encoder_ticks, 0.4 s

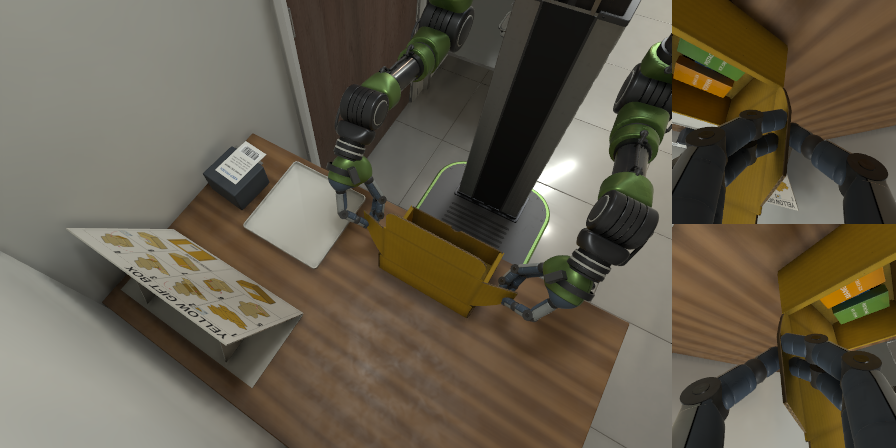R joints 1 -4 108 6 -53 -133, 571 -143 157, 33 55 -76, -83 56 4, 0, tips 0 -7 142, 12 5 143, -12 9 145. L joints 5 -3 108 9 -53 -137, 576 168 159, 34 -55 -76, 83 56 -3, 0, tips 0 7 142, 12 -5 143, -12 -10 144. Torso joints 775. Base. Camera 930 103 979, -34 -32 -88, -55 83 -9
2061,2008,3281,2116,1448,539,0,0,-7,142,12,5,143,-12,9,145,2101,2014,3277,2149,1450,492,0,0,7,142,12,-5,143,-12,-10,144,775,0,0,2048

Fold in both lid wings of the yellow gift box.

1963,1952,3344,1908,1394,844,0,0,15,128,12,-12,133,-12,-12,133,1962,1938,3355,1814,1397,915,0,0,-16,128,12,11,134,-12,11,134,775,0,0,2048
